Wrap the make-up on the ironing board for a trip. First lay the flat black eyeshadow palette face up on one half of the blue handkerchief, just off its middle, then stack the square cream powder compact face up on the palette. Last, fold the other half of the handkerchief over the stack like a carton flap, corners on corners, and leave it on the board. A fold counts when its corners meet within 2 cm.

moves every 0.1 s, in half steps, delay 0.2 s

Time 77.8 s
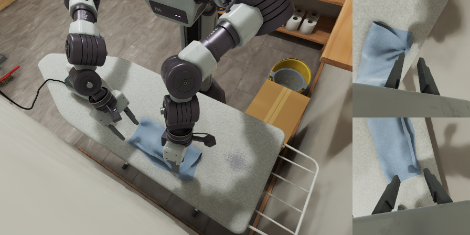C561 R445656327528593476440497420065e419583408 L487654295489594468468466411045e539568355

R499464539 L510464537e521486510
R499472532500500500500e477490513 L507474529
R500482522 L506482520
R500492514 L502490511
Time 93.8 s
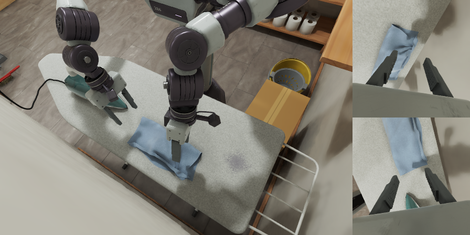C561 R445649334528593476440497420065e411573415 L489647301489594468468466411065e545563359

hold
hold
hold
hold
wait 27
done
